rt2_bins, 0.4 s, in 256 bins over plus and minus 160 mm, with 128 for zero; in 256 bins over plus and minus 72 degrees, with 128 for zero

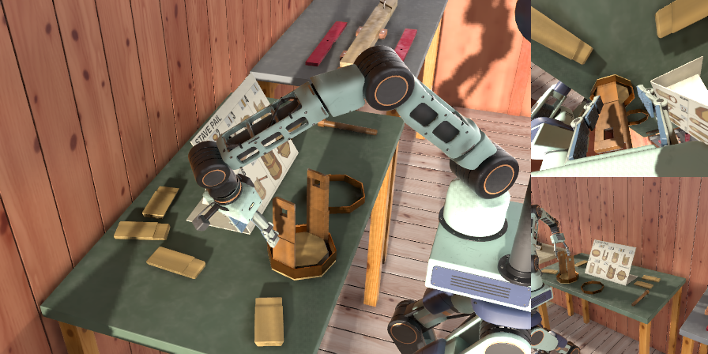R 469 215 962, -12 -45 -89, 97 -26 0, 77. Base. Camera 25 1205 1856, 32 -76 -57, -93 -37 -3

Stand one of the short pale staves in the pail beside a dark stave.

0 136 130 128 129 128 128 113 128 128 128
